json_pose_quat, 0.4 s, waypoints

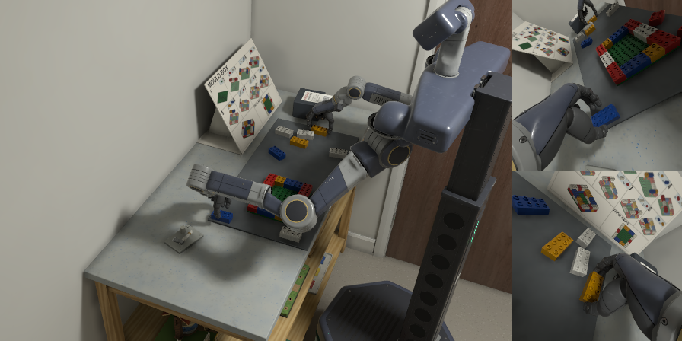R 510 -254 30, 1 0 -100, 99 15 1, 61, tips 15 7 124, 24 84 125, 7 83 125, -9 40 66, -21 39 60. L 522 366 49, 0 0 -100, -24 97 0, 40, tips 15 -20 124, 24 -74 126, 6 -74 125, -10 -41 66, -21 -39 59. Base. Camera -300 1441 1269, 43 -66 -62, -83 -56 3
{"right": {"position": [0.510, -0.254, 0.030], "rotation": [0.002, 0.650, 0.760, 0.004], "gripper": 0.061, "thumb": [0.015, 0.007, 0.124], "index": [0.024, 0.084, 0.125], "middle": [0.007, 0.083, 0.125], "ring": [-0.009, 0.040, 0.066], "little": [-0.021, 0.039, 0.060]}, "left": {"position": [0.522, 0.366, 0.049], "rotation": [0.001, 0.123, -0.992, -0.002], "gripper": 0.040, "thumb": [0.015, -0.020, 0.124], "index": [0.024, -0.074, 0.126], "middle": [0.006, -0.074, 0.125], "ring": [-0.010, -0.041, 0.066], "little": [-0.021, -0.039, 0.059]}, "base": [0.000, 0.000, 0.000]}

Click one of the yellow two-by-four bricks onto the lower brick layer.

{"right": {"position": [0.509, -0.245, 0.066], "gripper": 0.043, "thumb": [0.017, 0.041, 0.119], "index": [0.023, 0.066, 0.123], "middle": [0.006, 0.068, 0.122], "ring": [-0.009, 0.040, 0.061], "little": [-0.020, 0.040, 0.055]}, "left": {"position": [0.522, 0.366, 0.048], "thumb": [0.015, -0.019, 0.125], "index": [0.023, -0.073, 0.125], "ring": [-0.010, -0.040, 0.066]}, "base": [0.000, 0.000, -0.001]}
